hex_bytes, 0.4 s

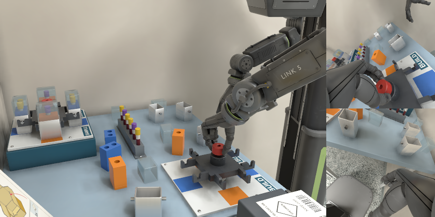R 272 449 1083, 38 90 -22, -92 39 0, 81, tips 13 -10 103, 18 89 104, 3 90 105, -11 90 102, -24 88 86. L 139 372 685, -1 100 -1, 58 0 -81, 24, tips 13 -19 104, 20 -56 105, 5 -56 105, -9 -36 47, -19 -36 43. Base. Camera 1287, 0 36 93, 100 0 0

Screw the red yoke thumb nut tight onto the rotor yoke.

7FF7FC80380080080000080080080080080080080080080080080080080080080080480480E80D7FFA1DE27800800800800800800800800800800800800800800800800800800
